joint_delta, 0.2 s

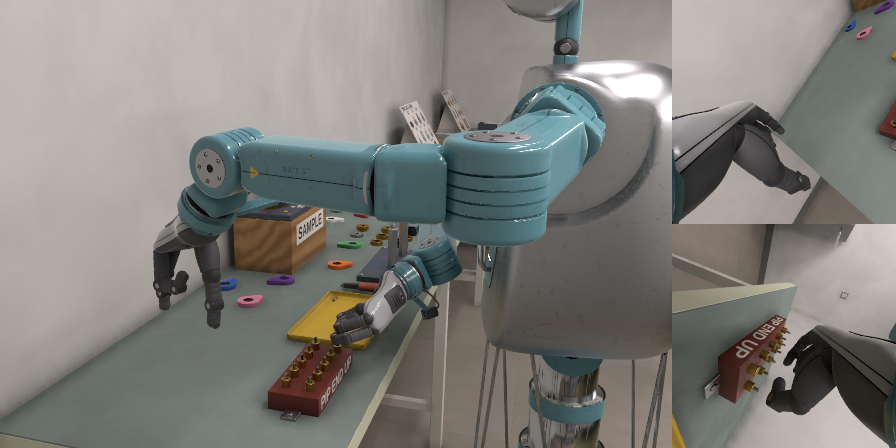R joints 50 4 -99 101 -21 -54 0, 373 174 72, 89 16 -43, -18 98 -2, 13, tips 17 26 107, 17 65 108, 6 43 70. L joints 44 87 -40 102 91 -54 -6, 461 455 207, 0 0 -100, -95 32 0, 51, tips 15 -1 125, 15 -92 125, 6 -44 74. Torso joints 367. Base. Camera 30 1143 517, 32 -92 -25, -94 -33 0

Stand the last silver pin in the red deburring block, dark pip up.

R492486548549585335488521t497485509i497518507m500500504 L501499500500499499501499t500500500m500500500 B500500500
